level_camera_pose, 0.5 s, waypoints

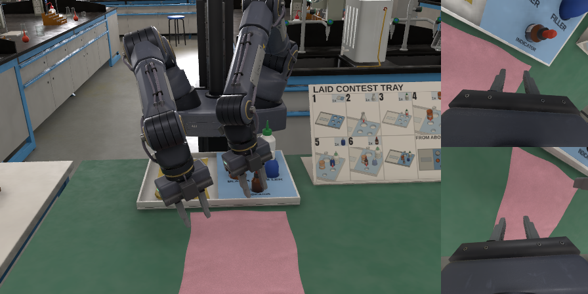R -63 515 779, 24 97 10, 89 -26 38, 38. L 78 518 907, 23 97 11, 88 -25 40, 38. Base. Camera 1404, -1 41 91, 100 2 0
R484629445524597510589474538038 L519630477523597511588475540038 B500500500

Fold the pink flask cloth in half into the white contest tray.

R484634445507599511556487582038 L532634465507599511555487582038
